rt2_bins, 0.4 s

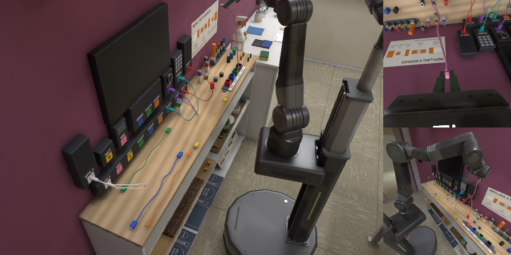R 440 -484 513, 70 -12 -71, 18 98 0, 11. Base. Camera 220 1099 1113, 18 -72 -67, -97 -25 0

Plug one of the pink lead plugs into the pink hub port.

0 128 129 128 128 128 128 254 139 191 128
